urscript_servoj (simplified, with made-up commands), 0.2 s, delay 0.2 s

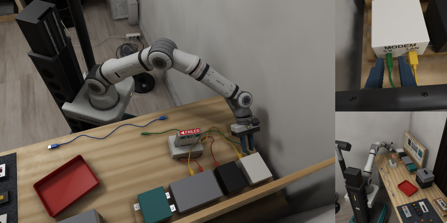R joints 1 44 72 -54 46 -92, 810 -140 67, 43 -59 -68, -82 -57 -2, 23. Torso joints 274. Base. Camera 499 -635 940, -7 55 -84, 96 26 9
servoj([0.0127, 0.7617, 1.2618, -0.9475, 0.8028, -1.6072])
rq_move(201)
set_torso([0.274])
set_base([0.000, 0.000, 0.0000])

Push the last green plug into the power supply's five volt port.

servoj([-0.0470, 0.6350, 1.4143, -0.9507, 1.0124, -1.3809])
